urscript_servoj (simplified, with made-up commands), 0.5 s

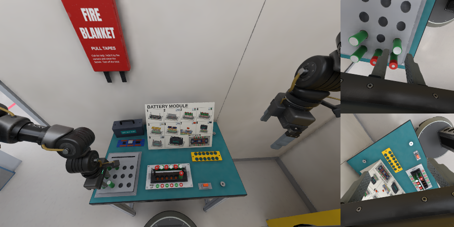R joints 145 53 -126 135 -76 29 -89, 373 -354 375, 0 0 -100, -96 28 0, 110. L joints 88 44 -124 137 -65 -26 88, 320 293 88, 0 0 -100, -100 -2 0, 32. Torso joints 850. Base. Head -2 45. Camera 131 -2 709, 71 -2 -70, -3 -100 0
right: servoj([2.5248, 0.9321, -2.2022, 2.3533, -1.3252, 0.4989, -1.5548])
right: rq_move(0)
left: servoj([1.5358, 0.7727, -2.1666, 2.3834, -1.1313, -0.4535, 1.5307])
left: rq_move(182)
set_torso([0.850])
set_base([0.000, 0.000, 0.0000])
set_head([-0.0304, 0.7812])

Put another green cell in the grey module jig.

right: servoj([2.5252, 0.9321, -2.2019, 2.3545, -1.3250, 0.4989, -1.5536])
left: servoj([1.4415, 0.7713, -2.1655, 2.3015, -1.0834, -0.5107, 1.4454])
set_base([0.000, 0.000, 0.0005])
